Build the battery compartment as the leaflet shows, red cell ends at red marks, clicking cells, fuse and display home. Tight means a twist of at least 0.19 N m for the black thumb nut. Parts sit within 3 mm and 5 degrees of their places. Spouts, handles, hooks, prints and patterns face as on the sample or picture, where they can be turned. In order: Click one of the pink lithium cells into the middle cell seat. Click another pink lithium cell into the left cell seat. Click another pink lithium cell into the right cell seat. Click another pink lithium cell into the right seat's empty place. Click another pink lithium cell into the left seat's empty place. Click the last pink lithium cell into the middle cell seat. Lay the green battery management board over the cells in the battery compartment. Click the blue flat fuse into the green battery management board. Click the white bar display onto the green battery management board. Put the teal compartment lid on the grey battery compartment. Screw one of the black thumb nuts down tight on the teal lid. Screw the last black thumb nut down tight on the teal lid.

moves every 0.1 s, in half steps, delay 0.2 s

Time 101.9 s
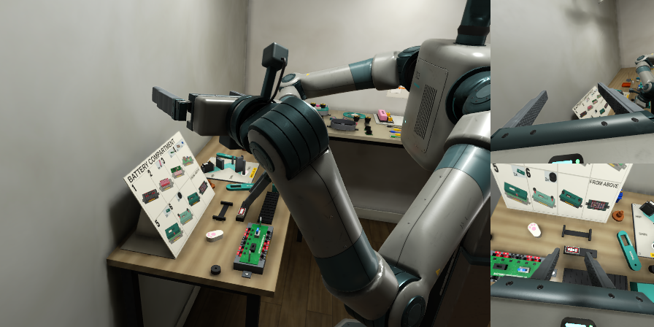C525 R510655513449585511522500598064e550577588 L480539401451507587587513548128e560604354

hold
R487532504500500500494e498508494
R471562508
R463576510
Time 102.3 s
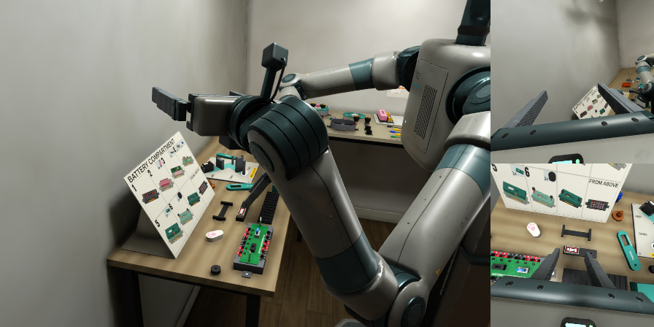C525 R510656513449585511522500598062e550577588 L480539401451507587587513548128e560604354

R465568510
R475550507500500500500
R485534506
R493518504
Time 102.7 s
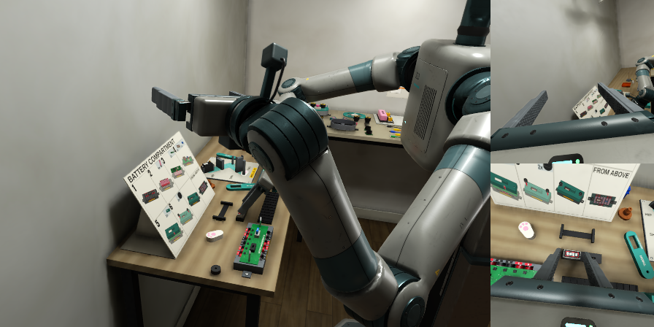C525 R504667514450586511522500598058e551581586 L480539401451507587587513548128e560604354

hold
hold
hold
hold
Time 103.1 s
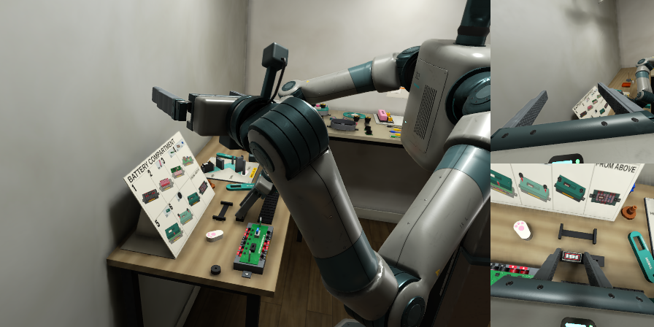C525 R502671515450586511522500598058e552583585 L480539401451507587587513548128e560604354

R502498501500500500460
R502498501500500500460
R502498501500500500460
R502498501500500500490
R502498501500500500490
